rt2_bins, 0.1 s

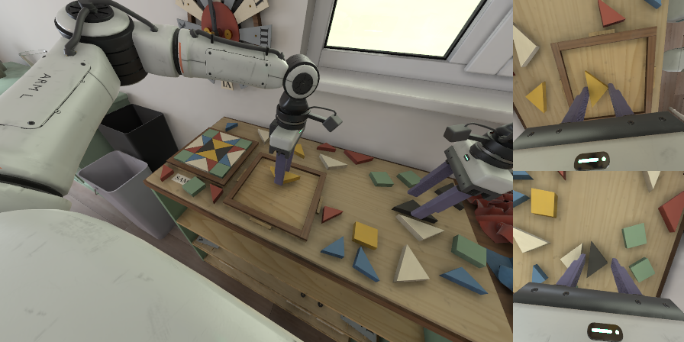R 555 -226 45, -1 12 -99, 100 2 0, 63. L 478 122 59, 0 0 -100, -100 -1 0, 48. Base. Head 27 46. Camera 141 36 425, 62 31 -72, 45 -89 0

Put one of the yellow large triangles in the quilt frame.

0 128 128 126 128 128 128 130 128 128 124 128 128 128 171 128 128 128 128 128
